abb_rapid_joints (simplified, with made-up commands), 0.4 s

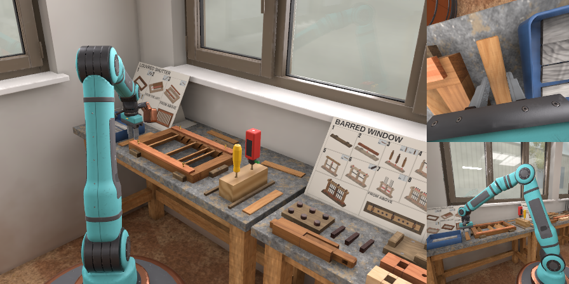R joints -12 13 108 0 59 47, 722 144 18, 0 0 -100, 57 82 0, 35. Camera -942 -546 797, 90 17 -41, 18 -98 -1
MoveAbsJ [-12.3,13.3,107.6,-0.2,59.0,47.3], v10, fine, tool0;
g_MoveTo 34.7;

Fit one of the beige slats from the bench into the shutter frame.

MoveAbsJ [-9.6,8.6,106.7,-1.9,66.2,45.2], v200, fine, tool0;
g_MoveTo 24.7;
